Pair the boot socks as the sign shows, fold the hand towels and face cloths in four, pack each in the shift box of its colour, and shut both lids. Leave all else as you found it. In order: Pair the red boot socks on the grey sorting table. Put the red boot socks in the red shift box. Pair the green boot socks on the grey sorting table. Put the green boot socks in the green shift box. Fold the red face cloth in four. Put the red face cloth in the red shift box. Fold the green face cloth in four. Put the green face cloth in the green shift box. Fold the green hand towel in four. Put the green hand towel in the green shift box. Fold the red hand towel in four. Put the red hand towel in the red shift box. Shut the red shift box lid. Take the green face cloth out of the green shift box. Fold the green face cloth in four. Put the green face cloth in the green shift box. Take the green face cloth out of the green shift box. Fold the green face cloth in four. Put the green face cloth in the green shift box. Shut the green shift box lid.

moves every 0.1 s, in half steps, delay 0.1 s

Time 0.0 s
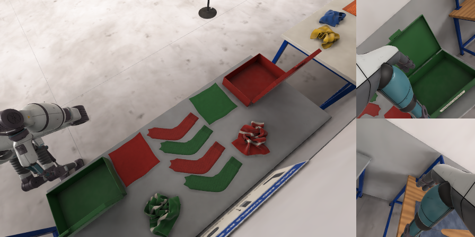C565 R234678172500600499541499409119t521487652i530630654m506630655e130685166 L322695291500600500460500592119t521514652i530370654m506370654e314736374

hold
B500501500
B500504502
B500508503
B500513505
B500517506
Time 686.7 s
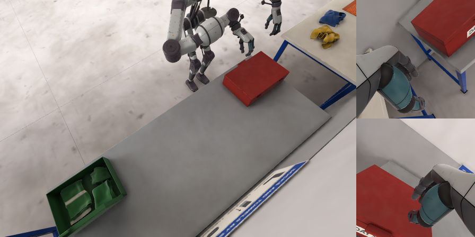C565 R602726486514597481558476422029t521533653i530583655m506583655e474702470 L665748564496599510459489591055t521480653i530404654m506404654e689682693

R515476462526500518500e520452485
R513482465522500515500e518454486
R512484471517500512500
R507492481513498508500
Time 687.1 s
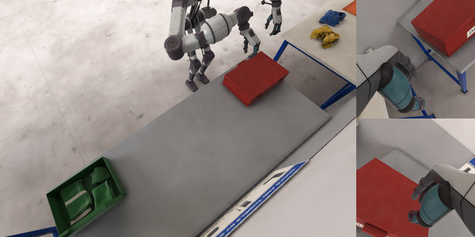C565 R604723479502600497559496420029t521533653i530583655m506583655e478694468 L665748564496599510459489591055t521480653i530404654m506404654e689682693

R504494488506500503500
R501498496
R500500502500500500500
hold
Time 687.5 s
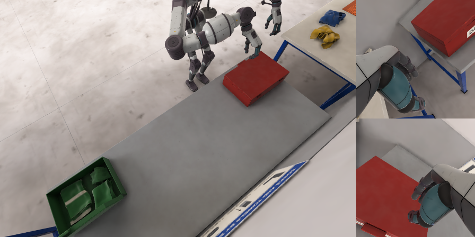C565 R605722478501600500560500420029t521533653i530583655m506583655e479693467 L665748564496599510459489591055t521480653i530404654m506404654e689682693

hold
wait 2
B500499500
B500497500
B500496500
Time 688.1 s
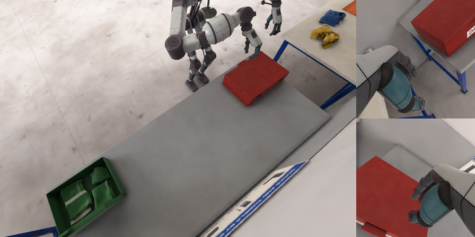C565 R604722478501600500560500420029t521533653i530583655m506583655e479693467 L665748563496599510459489591055t521480653i530404654m506404654e688682693

B500495500
B500494500
B500493500
B500492500
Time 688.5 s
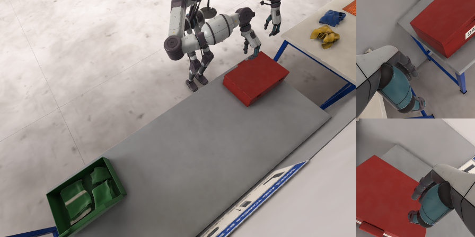C565 R602722476501600500560500420029t521533653i530583655m506583655e477693466 L663748562496599510459489591055t521480653i530404654m506404654e686682691

B500491500
B500490500
B500489499
B500488499
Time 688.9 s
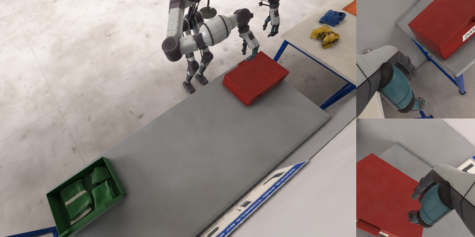C565 R599722474501600500560500420029t521533653i530583655m506583655e473693463 L659748559496599510459489591055t521480653i530404654m506404654e683682689

B500487500
B499486500
B499485500
B500484499
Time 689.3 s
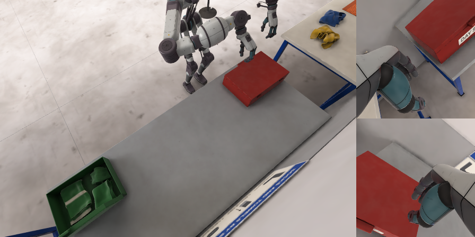C565 R594722470501600500559500420029t521533653i530583655m506583655e468693460 L654748556496599510459489591055t521480653i530404654m506404654e678682685

B500482500
B500481500
B500481500
B500480499
